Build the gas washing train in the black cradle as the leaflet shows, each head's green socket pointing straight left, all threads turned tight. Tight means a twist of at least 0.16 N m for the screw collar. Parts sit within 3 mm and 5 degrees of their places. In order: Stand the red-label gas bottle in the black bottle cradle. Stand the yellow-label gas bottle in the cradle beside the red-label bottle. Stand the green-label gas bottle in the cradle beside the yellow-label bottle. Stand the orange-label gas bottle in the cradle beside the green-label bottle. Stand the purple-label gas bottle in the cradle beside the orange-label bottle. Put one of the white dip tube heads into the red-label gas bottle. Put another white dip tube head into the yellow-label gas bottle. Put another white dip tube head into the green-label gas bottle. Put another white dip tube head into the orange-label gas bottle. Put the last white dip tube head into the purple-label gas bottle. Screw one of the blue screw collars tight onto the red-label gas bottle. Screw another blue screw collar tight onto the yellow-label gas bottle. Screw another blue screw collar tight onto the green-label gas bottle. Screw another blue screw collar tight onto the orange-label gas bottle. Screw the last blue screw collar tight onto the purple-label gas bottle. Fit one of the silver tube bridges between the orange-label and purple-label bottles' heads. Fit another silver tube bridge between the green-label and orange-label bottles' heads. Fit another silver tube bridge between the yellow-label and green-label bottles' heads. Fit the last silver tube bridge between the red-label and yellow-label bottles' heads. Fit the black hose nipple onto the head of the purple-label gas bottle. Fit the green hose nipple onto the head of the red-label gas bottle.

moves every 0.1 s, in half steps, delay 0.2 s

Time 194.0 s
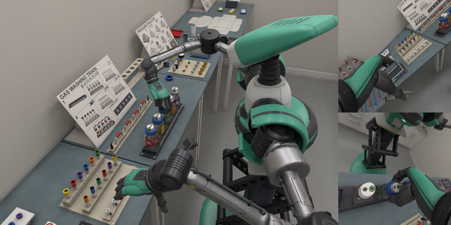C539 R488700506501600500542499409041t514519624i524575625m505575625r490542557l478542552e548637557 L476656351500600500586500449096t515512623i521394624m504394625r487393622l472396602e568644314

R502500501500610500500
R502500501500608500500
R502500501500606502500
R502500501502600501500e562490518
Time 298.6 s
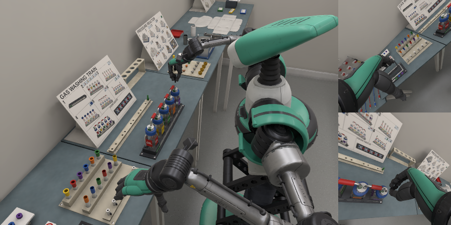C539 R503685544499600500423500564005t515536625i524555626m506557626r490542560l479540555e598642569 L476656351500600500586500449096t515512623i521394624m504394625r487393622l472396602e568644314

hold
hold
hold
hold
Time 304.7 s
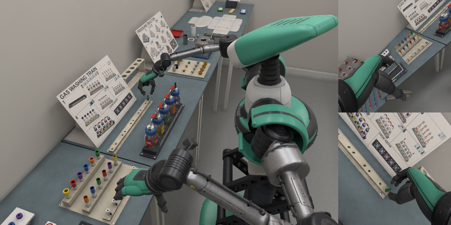C539 R464715562499600500400499504025t515527625i524566625m506567626r490540566l479539560e571650567 L476656351500600500586500449096t515512623i521394624m504394625r487393622l472396602e568644314

R500540500t500504499i499498499m500498499r500500499l500500499
R502526501t500499500i500499500m500499500r500500501l500500501
R502510500
hold
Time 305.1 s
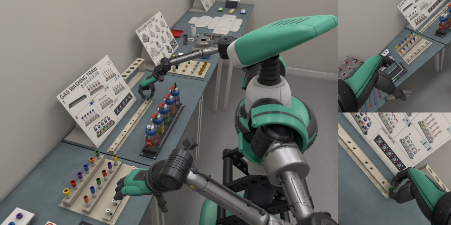C539 R464724562500600500400500504017t515532624i523564625m506564625r490540565l479539559e569652566 L476656351500600500586500449096t515512623i521394624m504394625r487393622l472396602e568644314

Rt500501500i500498500m500498500
Rt500503500i500495500m500496500
Ri500495500m500496500
Rt500503500i500495500m500496500
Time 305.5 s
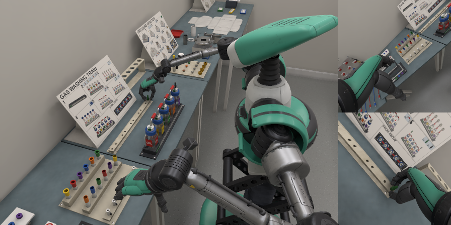C539 R464724562499600500400499504015t515532624i524562625m506561625r490540566l479539559e570652566 L476656351500600500586500449096t515512623i521394624m504394625r487393622l472396602e568644314

Rt500503500i500495500m500496500
Ri500495500m500496500
Rt500499500i500494500m500495500
Ri500498499m501500500
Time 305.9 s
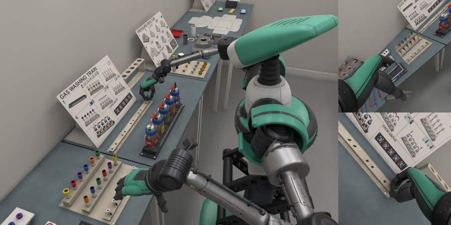C539 R464724562499600500400499504007t515534624i524556626m506557625r490540566l479539559e570652566 L476656351500600500586500449096t515512623i521394624m504394625r487393622l472396602e568644314

Rt500505499i499498499m500499499r500500499l500500499
R500500500t500507499r500500497l500500498
Rl501500497
Rt501505499i500497499m500498499r500500497
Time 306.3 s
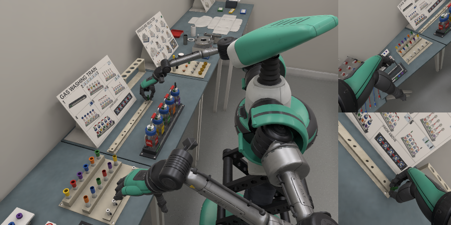C539 R464724562499600500400499504006t515534624i524555626m506556625r490540565l478539559e570652566 L476656351500600500586500449096t515512623i521394624m504394625r487393622l472396602e568644314

Rr500500497l501501498
Rl500501498
Rr499501498
hold
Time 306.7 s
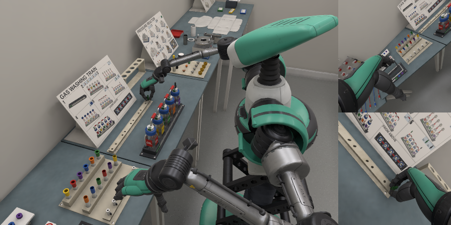C539 R464724562499600500400499504006t515535624i524555626m506556625r490541561l479540555e569652566 L476656351500600500586500449096t515512623i521394624m504394625r487393622l472396602e568644314

R500488500
R500468500
R502450483
R505444453
R508444424e503476503
